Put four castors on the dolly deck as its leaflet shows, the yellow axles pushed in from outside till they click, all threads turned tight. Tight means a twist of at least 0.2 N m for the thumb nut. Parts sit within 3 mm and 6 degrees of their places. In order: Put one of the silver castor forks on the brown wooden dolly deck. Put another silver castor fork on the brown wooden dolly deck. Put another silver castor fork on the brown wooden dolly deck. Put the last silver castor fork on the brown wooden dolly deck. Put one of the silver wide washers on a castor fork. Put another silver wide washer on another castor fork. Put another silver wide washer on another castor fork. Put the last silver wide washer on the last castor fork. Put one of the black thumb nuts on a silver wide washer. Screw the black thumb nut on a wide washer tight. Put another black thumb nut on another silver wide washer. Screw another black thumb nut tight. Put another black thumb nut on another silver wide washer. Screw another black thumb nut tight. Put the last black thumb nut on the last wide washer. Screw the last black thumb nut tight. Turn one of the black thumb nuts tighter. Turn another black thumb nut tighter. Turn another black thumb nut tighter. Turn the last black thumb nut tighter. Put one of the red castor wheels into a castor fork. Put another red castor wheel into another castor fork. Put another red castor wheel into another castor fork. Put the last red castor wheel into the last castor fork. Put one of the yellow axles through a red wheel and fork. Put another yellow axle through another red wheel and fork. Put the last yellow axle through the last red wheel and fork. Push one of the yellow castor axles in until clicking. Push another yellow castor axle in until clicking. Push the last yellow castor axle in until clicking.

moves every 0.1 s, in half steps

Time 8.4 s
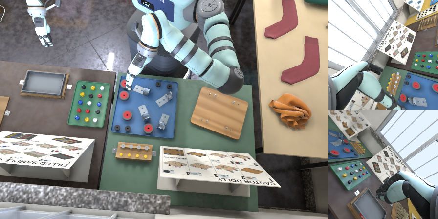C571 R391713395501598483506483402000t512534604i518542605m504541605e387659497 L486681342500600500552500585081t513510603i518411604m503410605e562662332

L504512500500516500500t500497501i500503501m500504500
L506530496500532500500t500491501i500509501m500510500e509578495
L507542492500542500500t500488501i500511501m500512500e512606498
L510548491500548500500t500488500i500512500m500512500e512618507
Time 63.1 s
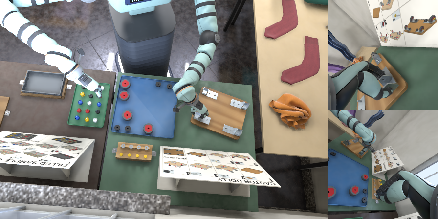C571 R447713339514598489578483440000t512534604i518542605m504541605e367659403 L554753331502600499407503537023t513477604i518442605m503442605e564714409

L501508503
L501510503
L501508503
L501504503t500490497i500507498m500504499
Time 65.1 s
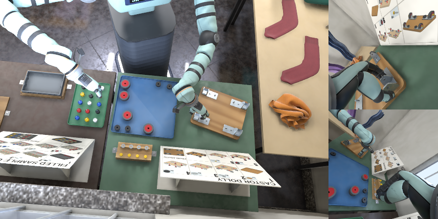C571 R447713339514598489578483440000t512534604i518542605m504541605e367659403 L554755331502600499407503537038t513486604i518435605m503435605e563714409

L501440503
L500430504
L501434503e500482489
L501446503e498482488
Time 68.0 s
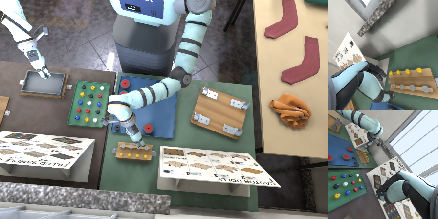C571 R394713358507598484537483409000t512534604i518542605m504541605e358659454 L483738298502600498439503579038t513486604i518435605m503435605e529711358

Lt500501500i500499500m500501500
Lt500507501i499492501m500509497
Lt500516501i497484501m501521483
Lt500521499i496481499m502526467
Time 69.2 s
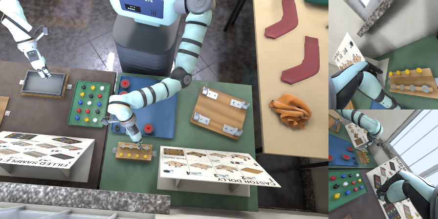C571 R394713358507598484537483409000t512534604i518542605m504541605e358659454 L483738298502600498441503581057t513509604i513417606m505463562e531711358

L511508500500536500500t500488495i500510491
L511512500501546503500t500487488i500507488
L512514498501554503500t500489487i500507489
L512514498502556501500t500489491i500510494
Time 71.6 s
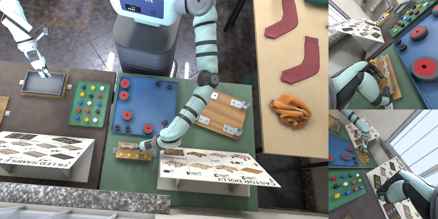C571 R394713358506598484537483409000t512534604i518542605m504541605e358659454 L494760293500600500597500523014t514479590i514442592m505463563e558709356

hold
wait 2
L500496500
hold
hold
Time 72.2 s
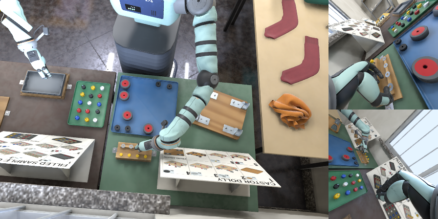C571 R394713358507598484537483409000t512534604i518542605m504541605e358659454 L494760292500600500597500523014t514479590i514442592m505463563e557709356

L501500503
L503510503
L504520506
L505520504
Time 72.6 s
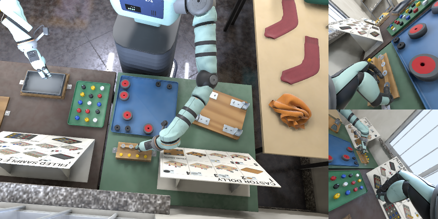C571 R394713358506598484537483409000t512534604i518542605m504541605e358659454 L494763293500600500597500523014t514479590i514442592m505463563e557710356

L505516504
L503508503
hold
hold
Lt501497500i500502501
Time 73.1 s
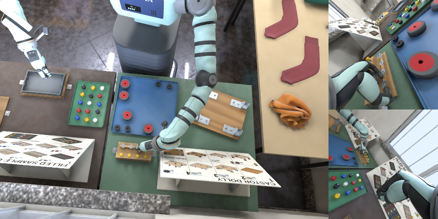C571 R394713358507598484537483409000t512534604i518542605m504541605e358659454 L494764293500600500597500523014t514479590i514442591m505463563e556711357

Lt501495500i500504501
hold
Li500504500
Li501504501
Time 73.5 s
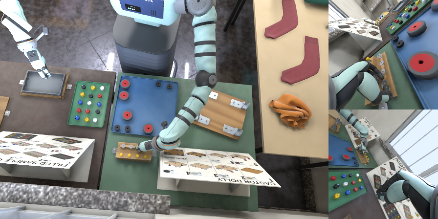C571 R394713358507598484537483409000t512534604i518542605m504541605e358659454 L494764293500600500597500523008t515475590i515446591m505463563e556711357

Lt500499500i501504501
Lt500498500i501504501
Lt500498500i500504500
Lt500500499i500501499m500500499
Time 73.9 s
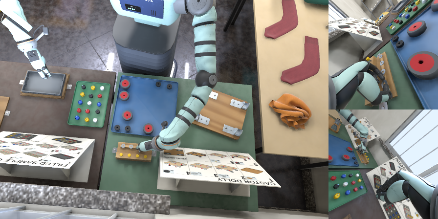C571 R394713358507598484537483409000t512534604i518542605m504541605e358659454 L494764293500600500597500523006t515474591i516449592m505463563e556711357

Lt500497498i500504498m500500497
Lt501494497i501506497
Lm500500497
Lt501493497i501507497m500500497
hold
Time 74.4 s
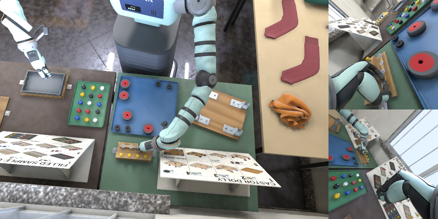C571 R394713358507598484537483409000t512534604i518542605m504541605e358659454 L494764293500600500597500523006t515474590i515449591m505463558e556711357

Lm500500497
hold
hold
L509484506m500500498
L516468508
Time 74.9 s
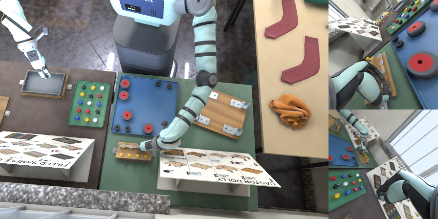C571 R394713358507598484537483409000t512534604i518542605m504541605e358659454 L494763293500600500597500523006t515474590i515449591m505463556e558711357

L528452515500498500500
L542442525500496500500m500499498
L560436534500494500500
L572438541502494501500
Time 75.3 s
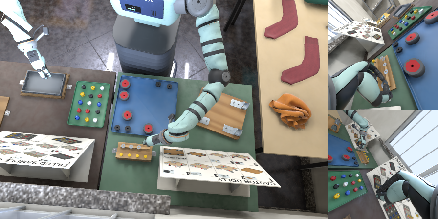C571 R394713358507598484537483409000t512534604i518542605m504541605e358658454 L503752298500600499596500526006t515474590i515449591m505462553e572708359

L585456546502494501500
L594474550502494501500
L597486553502494501500
L598494556502494501500
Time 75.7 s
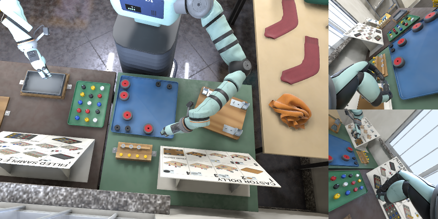C571 R395713358507598484537483409000t512534604i518542605m504541605e358659454 L523745308500600499595500531006t515474590i515449591m505462553e593703369

L599498554502494501500
L597498553502494501500
L597498555503494499500
L599498554503494499500
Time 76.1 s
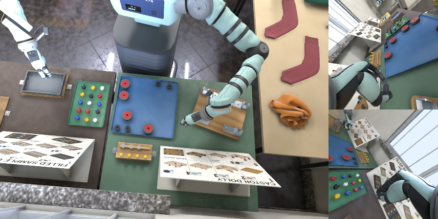C571 R395712358507598484537483409000t512534604i518542605m504541605e358659454 L545745320500600499593500536006t515474590i515449591m505462553e610696385

L599498554502492501500
L597498553502492501500
L597498553503494499500
L599500554503494499500
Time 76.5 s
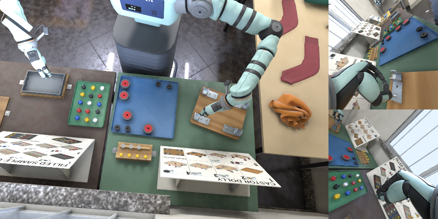C571 R395712358507598484537483409000t512534604i518542605m504541605e358659454 L566745331500600500591500541006t515474590i515449591m505462553e620684402

L598500556500494500500
L597500555500494500500t499492497i501507497
L595506552503492499500
L592516549503492499500
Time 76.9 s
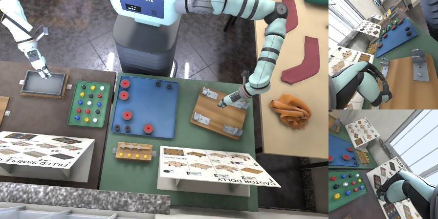C571 R395712358507598484537483409000t512534604i518542605m504541605e358659454 L587746343499600500589501545006t514474590i515449591m505462553e624680419

L578532543501494498500
L560544534501496498500
L542542523501496498500
L526532515
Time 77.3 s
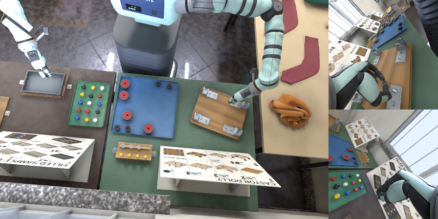C571 R395712358506598484537483409000t512534604i518542605m504541605e358659453 L601755350499600500587501549006t513474590i515449591m505462553e624687427

L513516510
hold
hold
hold
hold
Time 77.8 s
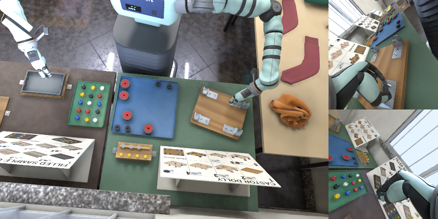C571 R395712358506598484537483409000t512534604i518542605m504541605e358659453 L603757351500600500587500549006t513474590i515449591m505462553e624688428

hold
L497498501
hold
Lt502492496
hold
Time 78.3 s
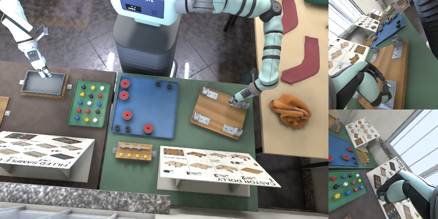C571 R395712358506598484537483409000t512534604i518542605m504541605e358659453 L603757351500600500587500549006t514474590i515449591m505462553e624688428

hold
hold
hold
L499500502
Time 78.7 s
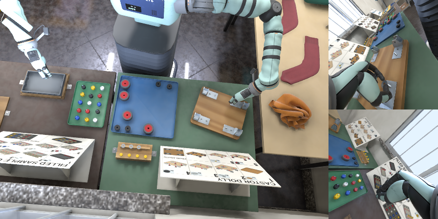C571 R395712358506598484537483409000t512534604i518542605m504541605e358659453 L603757351500600500587500549006t515474590i515449591m505462553e624688428

L499504504
L499508502
L499508502
L499508502
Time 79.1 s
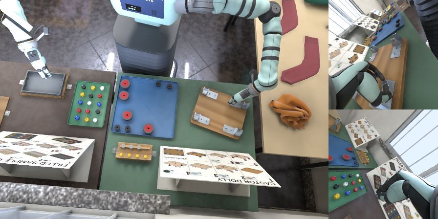C571 R395712358506598484537483409000t512534604i518542605m504541605e358659453 L602760351500600500587500549006t515474590i515449591m505462553e624690428

L499508502
L499508502
L499508502e500500496
L499506502
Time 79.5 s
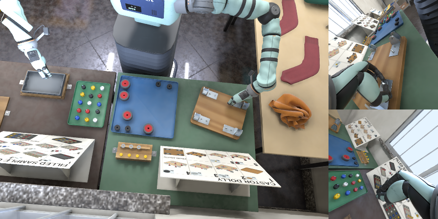C571 R395712358506598484537483409000t512534604i518542605m504541605e358659453 L602762351500600500587500549006t515474590i515449591m505462553e624691427

hold
hold
Lt501492497
Lt501496499i501504499
Lt500501500i500499500
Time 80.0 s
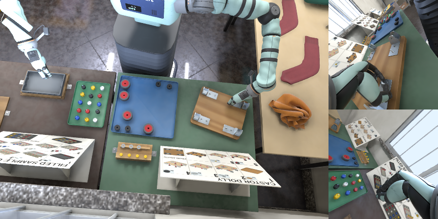C571 R395712358506598484537483409000t512534604i518542605m504541605e358659453 L602763351500600500587500549006t515474591i515449592m505462553e624691427

hold
Lt500502500i500498500
Lt499504500i499495500m500501502
Lt499506501i499493500m500501505
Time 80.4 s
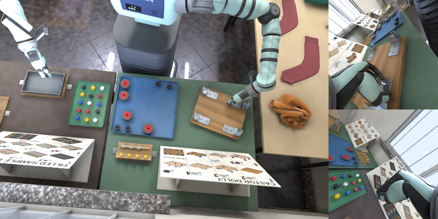C571 R395712358506598484537483409000t512534604i518542605m504541605e358659453 L602763351500600500587500549009t515476590i515447592m505462553e624691427

Lt499504500i499494500
Lm500500505
Lm500500505
hold
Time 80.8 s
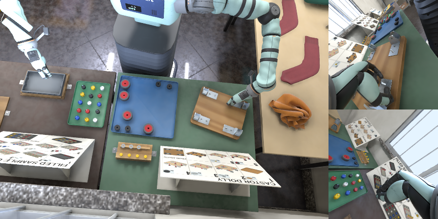C571 R395712358506598484537483409000t512534604i518542605m504541605e358659453 L602763351500600500587500549015t514480591i514441592m505463560e624691427

hold
Lm500500501
hold
Li500501500
L498482499t500498499i500502499
L494458498t500499500i500501500
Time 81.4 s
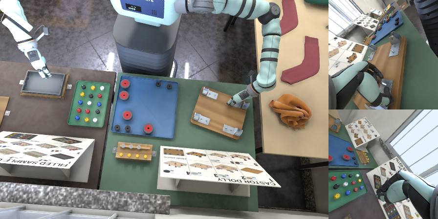C571 R395712358506598484537483409000t512534604i518542605m504541605e358659453 L602761351500600500587500549015t514480590i514442591m505463562e624690427

L480442492500502500500
L458436481500504500500
L436446471500506500500
L418464462500506500500
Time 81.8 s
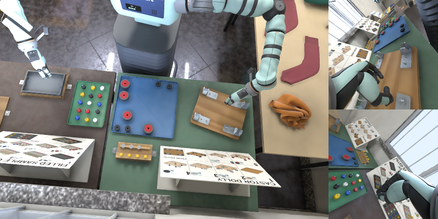C571 R395712358506598484537483409000t512534604i518542605m504541605e358659453 L593749346501600500588500547014t514479590i514442592m505463562e625682423

L412480457499506502500e495476431
Re500500500 L410490456499506502500e488486427
Re500498500 L407496457499506502500e484508427
L407494457499506502500e480528430
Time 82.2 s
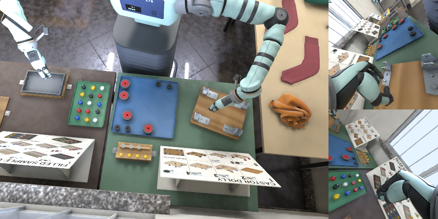C571 R395712358506598484537483409000t512534604i518542605m504541605e358659453 L573747336501600501591499543014t514479590i514442592m505463562e622679407

L408496455499506502500
L406496455497506501500
L406498455497506501500
L406496455499506502500
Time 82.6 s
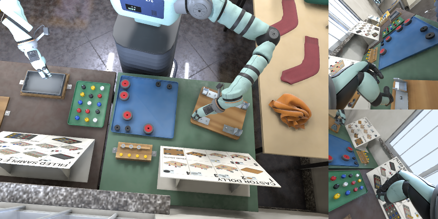C571 R395712358506598484537483409000t512534604i518542605m504541605e358659454 L553747326500600501592499538014t514479590i514442592m505463562e615690392

L406496455499506502500
L406498455497508501500
L405498456498508499500
L405496456498506499500
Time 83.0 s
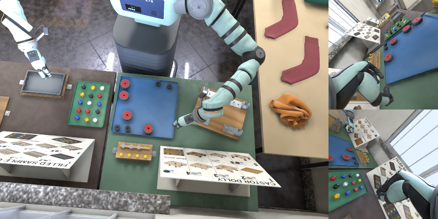C571 R395713358506598484537483409000t512534604i518542605m504541605e358658454 L532747316500600501594499533014t514479590i514442592m505463562e602699376

L406496455497506501500
L408496455497506501500
L407498457497506501500
L405498456498506499500
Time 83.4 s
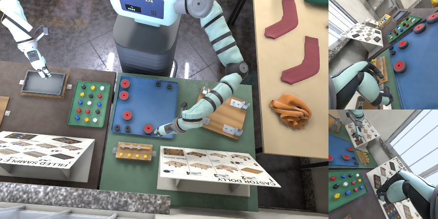C571 R395713358506598484537483409000t512534604i518542605m504541605e358658454 L511747306500600500596500529014t514479590i514442592m505463562e584704363

L410506456500506500500
L413518459497506501500
L425530466497506501500
L442542473
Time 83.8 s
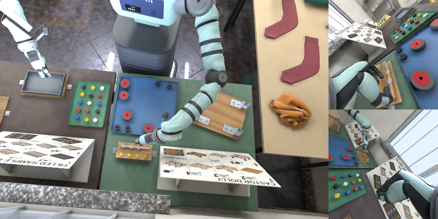C571 R394713358506598484537483409000t512534604i518542605m504541605e358658454 L492751297500600501597500524014t514479590i514442592m505463562e563706355

L460542482497502501500
L474534490
L484522496
L496508500498500499500
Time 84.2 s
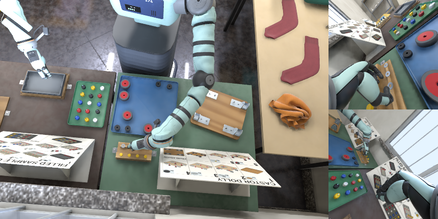C571 R394713358506598484537483409000t512534604i518542605m504541605e358658454 L485759293500600501597500523014t514479590i514442592m505463562e552708354

hold
hold
L501498503
hold
L501506503
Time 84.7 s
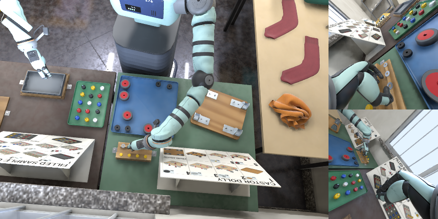C571 R394713358507598484537483409000t512534604i518542605m504541605e358658454 L485759293500600500597500523014t514479590i514442592m505463562e552708354

L503520503
L503524503
L503518503
L501510503
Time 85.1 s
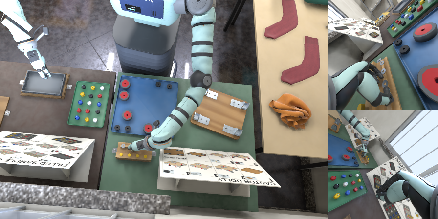C571 R394713358507598484537483409000t512534604i518542605m504541605e358658454 L485764294500600500597500523014t514479590i514442591m505463562e551710355

hold
hold
Lt501500500
Lt501496500i500504501
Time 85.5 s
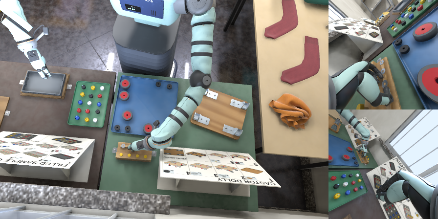C571 R394713358507598484537483409000t512534604i518542605m504541605e358658454 L485764293500600500597500523013t514479590i514443591m505463562e550710355

hold
Lt501496500
Lt500497500i500504501
Li500504501
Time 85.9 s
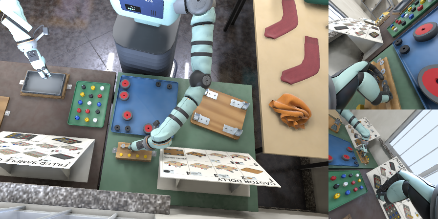C571 R394713358507598484537483409000t512534604i518542605m504541605e358658454 L485764293500600500597500523007t515475590i515447591m505463562e550710355

L506502502t500498500i500504501
Lt500498501i500504501
Lt500500499i500501500
Lt501497498i501504498m500500498
Lt500494497i501506497m500500497
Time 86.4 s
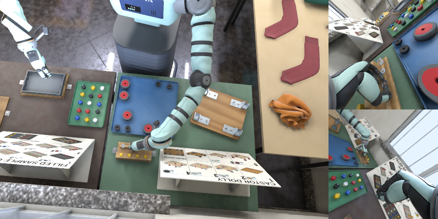C571 R394713358507598484537483409000t512534604i518542605m504541605e358658454 L485764293500600500597500523006t515474590i515449591m505463561e550710355

Lt501494497
Lt500493497i501507497m500500497
hold
Lm500500497
hold
L507492503
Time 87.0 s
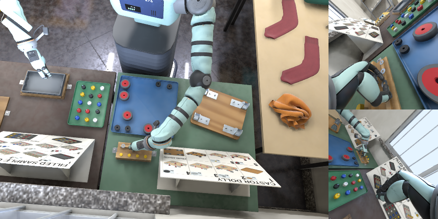C571 R394713358507598484537483409000t512534604i518542605m504541605e358658454 L485764294500600500597500523006t514474590i515449591m505463556e550710355

L511478504t501493497m500500498
L523460507
L539446511500498500500
L556438516500494500500m500499498
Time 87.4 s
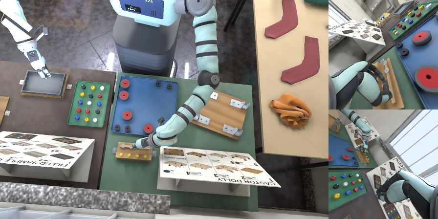C571 R394713358507598484537483409000t512534604i518542605m504541605e358658454 L492755295500600500597500525006t515474590i515449591m505463555e558708355

L572436520500492500500
L586446521502492501500
L596464523502494501500
L602480525502494501500
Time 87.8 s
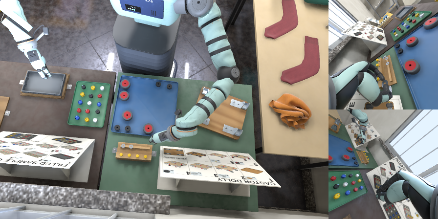C571 R395713358507598484537483409000t512534604i518542605m504541605e358658454 L511746299500600499595500530006t515474590i515449591m505462553e578704360

L606492526502492501500
L606496525502492501500
L606498525502492501500
L606498526502492501500
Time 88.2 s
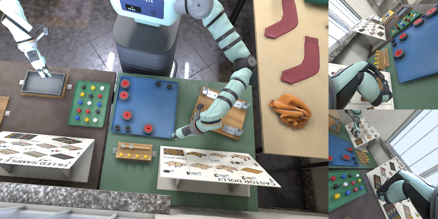C571 R395712358507598484537483409000t512534604i518542605m504541605e358658454 L534745304500600499593501536006t515474590i515449591m505462553e595702370

L606498526503494499500
L606498526501494498500
L606498526500492500500
L605498524502492501500
